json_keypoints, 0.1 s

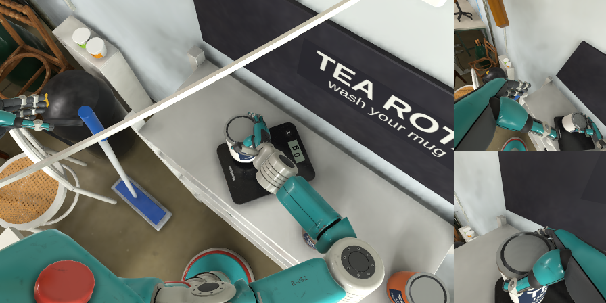R 372 -220 148, 37 64 -67, 86 -50 0, 63, tips 10 -7 80, 13 78 76, 2 77 78, -9 76 77, -19 72 65. L 325 59 430, 21 -81 -55, -80 -47 38, 63, tips 10 8 81, 14 -69 82, 3 -70 83, -8 -70 80, -19 -69 68. Camera 90 -221 839, 33 5 -94, -9 -99 -8
{"right": {"points": [327.4, -297.6, 228.2, 336.2, -199.2, 148.2, 408.3, -241.2, 148.2], "thumb": [10.3, -7.2, 80.3], "index": [13.2, 78.1, 76.0], "middle": [2.0, 77.0, 78.5], "ring": [-8.8, 75.9, 76.8], "little": [-18.6, 72.4, 64.6]}, "left": {"points": [299.4, 155.4, 495.7, 291.6, 39.0, 445.4, 358.3, 78.0, 414.0], "thumb": [9.9, 7.6, 81.3], "index": [13.9, -69.4, 82.1], "middle": [2.6, -69.7, 82.7], "ring": [-8.3, -70.2, 80.2], "little": [-18.6, -68.7, 67.6]}}

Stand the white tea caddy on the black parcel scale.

{"right": {"points": [300.9, -324.3, 222.6, 310.4, -226.6, 142.7, 379.9, -266.5, 142.5], "thumb": [10.2, 18.8, 81.3], "index": [13.2, 66.3, 79.9], "middle": [2.9, 65.7, 80.4], "ring": [-7.8, 69.7, 78.7], "little": [-18.5, 72.7, 64.4]}, "left": {"points": [299.1, 155.3, 495.5, 291.4, 38.9, 445.4, 358.1, 77.9, 413.9]}}
